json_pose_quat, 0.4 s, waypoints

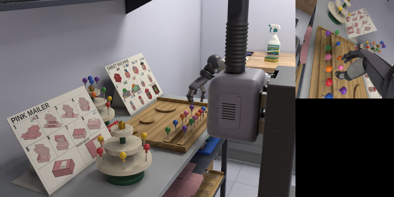R 305 -412 147, 1 0 -100, 69 73 1, 38, tips 12 14 105, 20 64 106, 5 64 105, -8 34 55. Base. Camera -163 1025 676, 43 -84 -32, -90 -44 -3
{"arm": {"position": [0.305, -0.412, 0.147], "rotation": [0.002, 0.370, 0.929, 0.002], "gripper": 0.038, "thumb": [0.012, 0.014, 0.105], "index": [0.020, 0.064, 0.106], "middle": [0.005, 0.064, 0.105], "ring": [-0.008, 0.034, 0.055]}, "base": [0.000, 0.000, 0.000]}

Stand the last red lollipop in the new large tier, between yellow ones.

{"arm": {"position": [0.298, -0.453, 0.109], "rotation": [-0.001, 0.443, 0.897, 0.000], "index": [0.020, 0.065, 0.105]}}
